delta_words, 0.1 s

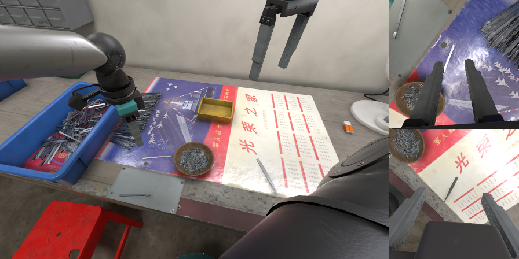R 159 169 334, 0 100 0, 84 0 54, 80. L -160 357 300, 0 100 0, -54 0 84, 30. Camera 1223, 0 74 68, 100 0 0

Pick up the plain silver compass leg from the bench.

R right 0 L left 1 down 41 away 1 tipaway 1 cw 17
